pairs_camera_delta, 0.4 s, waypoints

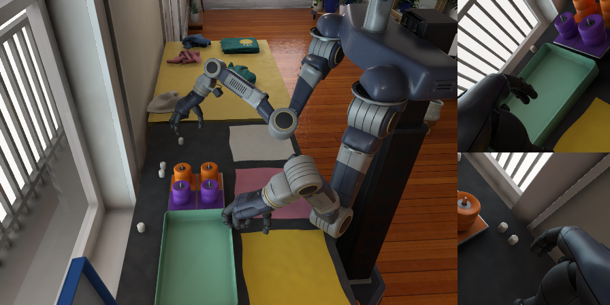R -145 -89 1311, 0 80 60, -93 22 -29, 72, tips 15 3 124, 24 90 125, 6 90 125, -10 40 66, -21 39 59. L 50 185 915, 0 80 60, 96 18 -23, 75, tips 14 -2 124, 24 -91 126, 6 -92 125, -10 -40 66, -21 -39 60. Base. Camera 848, 0 -80 -60

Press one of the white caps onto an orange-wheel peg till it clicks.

R: position x=-42 y=-42 z=+73 rotation rx=+0.1 ry=+6.7 rz=+4.8 thumb thumb_x=+0 thumb_y=+0 thumb_z=+0 index index_x=+0 index_y=+0 index_z=+0 middle middle_x=+0 middle_y=+0 middle_z=+0 ring ring_x=+0 ring_y=+0 ring_z=+0 little little_x=+1 little_y=+0 little_z=+0 | L: position x=+0 y=+0 z=+0 grip=-1 thumb thumb_x=+0 thumb_y=+0 thumb_z=+0 index index_x=+0 index_y=+0 index_z=+0 middle middle_x=+0 middle_y=+0 middle_z=+0 ring ring_x=+0 ring_y=+0 ring_z=+0 little little_x=+0 little_y=-1 little_z=+0 | base forward=+0 left=+0 turn_left=+0.0
